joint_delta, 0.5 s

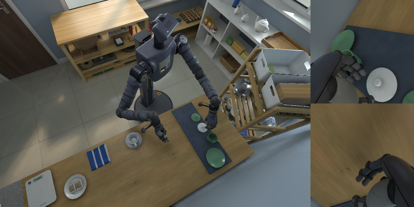R joints 3 46 12 127 -135 94 19, 496 -395 151, 94 0 -33, -33 0 -94, 25, tips 14 27 125, 24 66 125, 6 67 125, -10 40 66, -21 39 60. L joints 56 0 -43 66 41 -74 -10, 638 -61 83, 0 3 -100, -63 77 2, 40, tips 15 -19 124, 21 -74 125, 4 -74 126, -12 -75 122, -27 -77 109. Torso joints 718. Base. Camera 599 -633 1201, -30 34 -89, 73 68 1

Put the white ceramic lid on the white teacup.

R499500501499500499499501t500500500i500499500m500501500r500500500l500500500 L508489485461538535466501t500500500i500500500m500500500r500500500l500500499 B500500500
